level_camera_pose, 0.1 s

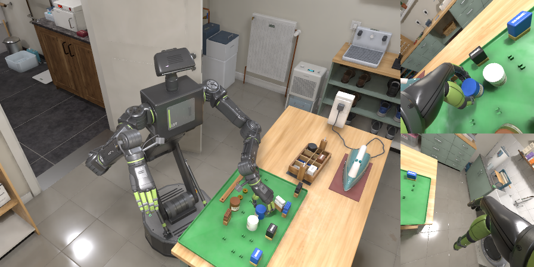R -179 906 731, 0 100 0, 43 0 -90, 96, tips 15 -12 123, 21 106 124, 4 106 125, -13 107 122, -28 104 102. L 284 1201 901, 0 100 1, -82 0 58, 41, tips 15 -19 124, 24 -76 125, 6 -75 125, -9 -40 60, -21 -40 54. Base. Camera 1256, 0 64 77, 100 0 0
R455727433500600500543500410096t500500500i500500500m500500500r500500500l500500500 L571800475500600501418500558041t500500500i500500500m500500500r500500500l500500500 B500500500

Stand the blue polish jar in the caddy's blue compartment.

L571800475500600501418500558026t502483497i499510499m500507498r500499498l500500498
